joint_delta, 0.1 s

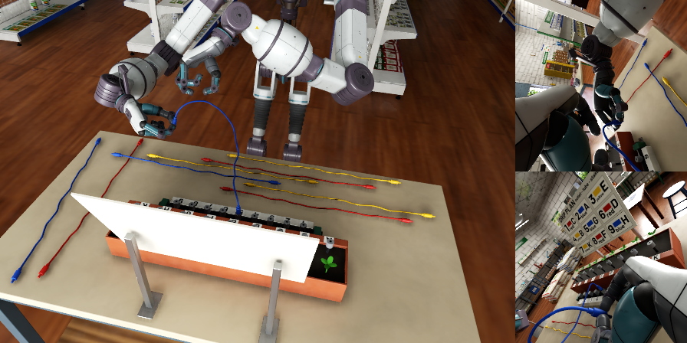R joints 36 34 -9 83 101 -70 21, 715 -237 205, -25 93 -26, 96 22 -16, 0, tips 24 44 132, 27 70 135, 9 56 78. L joints 66 12 -58 110 27 -81 -15, 668 -174 297, 62 17 -77, -27 96 0, 13, tips 24 -35 133, 26 -82 135, 9 -55 93. Torso joints 552. Base. Camera 1590 176 861, -74 -13 -66, -20 98 4

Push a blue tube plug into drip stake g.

R479476511516547516531500t501511495i502488493m500500500 L497493495477493520495500t500501500i500500500m500500500 B500500500
